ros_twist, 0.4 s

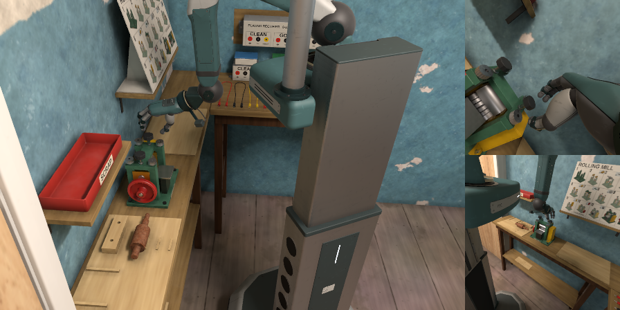R 302 443 208, 35 27 -90, 23 90 36, 46, tips 15 17 124, 24 78 126, 6 77 125. Base. Camera -802 640 890, 75 -32 -58, -38 -93 2

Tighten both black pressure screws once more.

twist: {linear: {x: -0.005, y: 0.015, z: 0.000}, angular: {x: -0.22, y: -0.13, z: 0.16}}
gripper: {position: 0.031}
thumb: {thumb_x: 0.000, thumb_y: 0.010, thumb_z: -0.002}
index: {index_x: 0.000, index_y: -0.014, index_z: -0.002}
middle: {middle_x: 0.000, middle_y: -0.007, middle_z: -0.003}
cmd_vel: {linear: {x: 0.000, y: 0.000}, angular: {z: 0.000}}
